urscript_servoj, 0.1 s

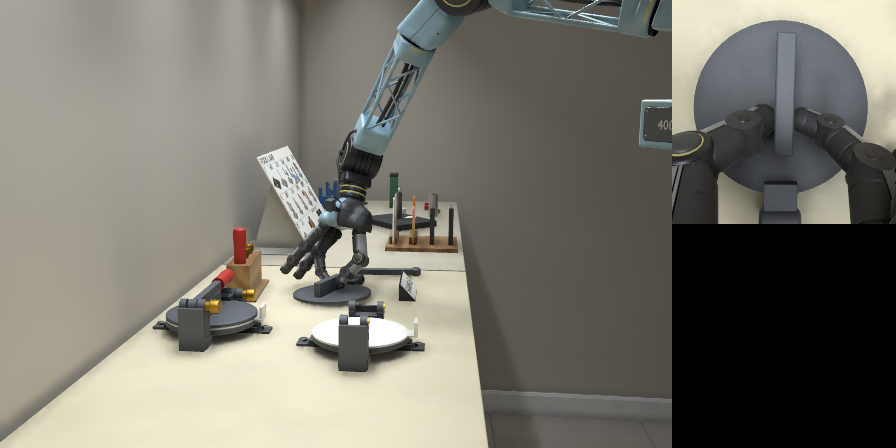R joints 52 72 -12 75 -128 -50 135, 548 -600 940, 34 27 -90, 62 -79 -1, 9, tips 0 -17 175, 30 108 170, 0 15 177, -30 111 168. Torso joints 791. Camera 1141 933 1345, -36 -92 -17, -93 36 0
servoj([0.9101, 1.2609, -0.2180, 1.3014, -2.2273, -0.8759, 2.3594])
rq_move(240)
set_thumb([0.000, -0.017, 0.175])
set_index([0.030, 0.108, 0.170])
set_middle([0.000, 0.015, 0.177])
set_ring([-0.030, 0.111, 0.168])
set_torso([0.791])

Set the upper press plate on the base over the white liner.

servoj([0.9032, 1.2275, -0.2310, 1.3200, -2.2289, -0.8942, 2.3649])
rq_move(255)
set_thumb([0.000, 0.014, 0.158])
set_index([0.030, 0.107, 0.170])
set_middle([0.000, -0.031, 0.148])
set_ring([-0.030, 0.103, 0.173])
set_torso([0.792])
